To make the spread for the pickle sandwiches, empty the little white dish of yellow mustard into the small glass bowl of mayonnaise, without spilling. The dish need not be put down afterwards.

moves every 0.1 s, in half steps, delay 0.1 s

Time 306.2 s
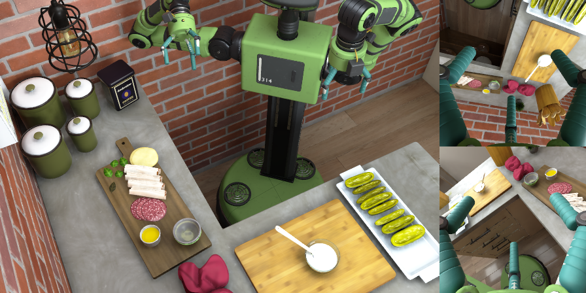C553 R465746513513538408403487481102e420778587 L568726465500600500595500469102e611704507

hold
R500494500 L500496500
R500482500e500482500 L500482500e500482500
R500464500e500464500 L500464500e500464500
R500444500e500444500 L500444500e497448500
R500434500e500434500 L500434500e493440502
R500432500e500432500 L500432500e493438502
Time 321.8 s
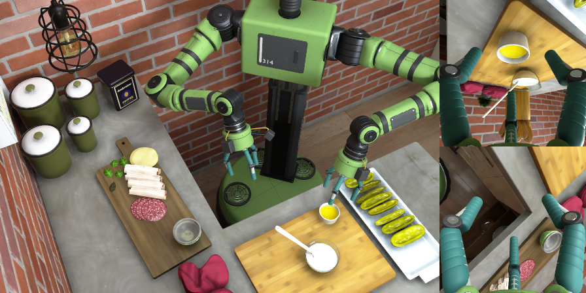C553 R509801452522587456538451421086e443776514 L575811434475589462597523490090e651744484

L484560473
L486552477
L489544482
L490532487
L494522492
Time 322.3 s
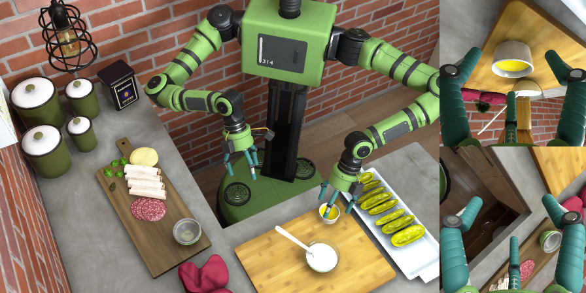C553 R509801451522587456538451421086e443776514 L572822429475589462597523490090e646746478

hold
hold
hold
L500500500500500500488
hold
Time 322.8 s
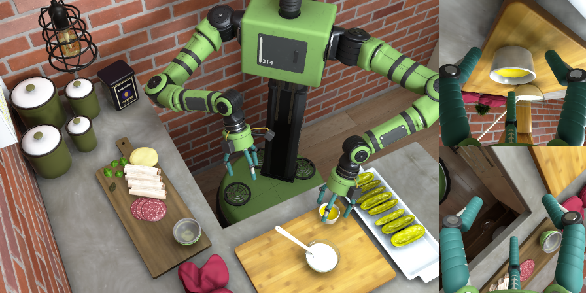C553 R509801451522587456538451421086e443776514 L571824428475589462597523490090e644747477

hold
hold
L500500500500500500474
hold
hold
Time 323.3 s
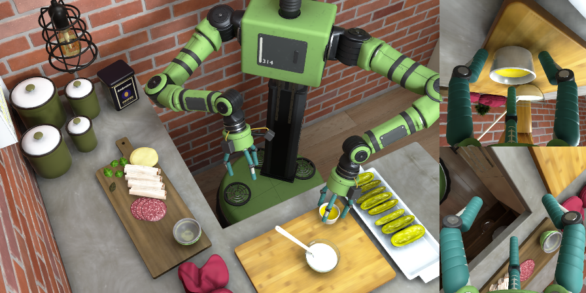C553 R509801451522587456538451421086e443776514 L571824428475589462597523490068e644747477

hold
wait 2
L500494500
L500484500500500497500
L497464497500498497500
L494442492498494499500
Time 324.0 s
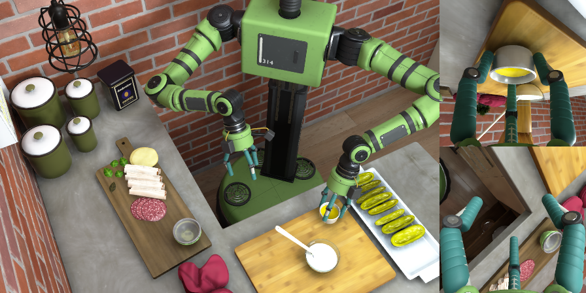C553 R509801451522587456538451421086e443776514 L571823428475589462597522490061e644746477

L486426477498486499500
L477422459500476500500
L468434436500468500500
L462454422500464500500
L463468420500468500500
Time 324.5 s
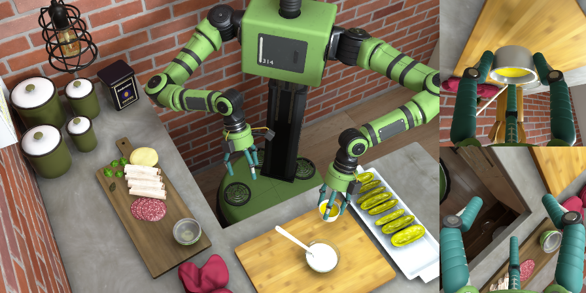C553 R509801452522587456538451421086e443776514 L568811422481589459598522502061e641742475

L468478430499472502500
L478482449499480502500
L486484467497486500500
hold
L497494492
